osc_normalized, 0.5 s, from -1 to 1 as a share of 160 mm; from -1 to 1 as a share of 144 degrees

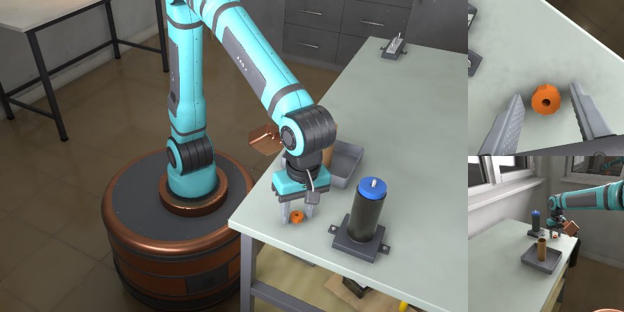R 526 -364 18, 0 0 -100, -77 -64 0, 48. Camera 643 -1002 686, -30 72 -62, 93 38 -1

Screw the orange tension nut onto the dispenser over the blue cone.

[0.000, 0.000, 0.000, 0.000, 0.000, 0.000, 0.71]
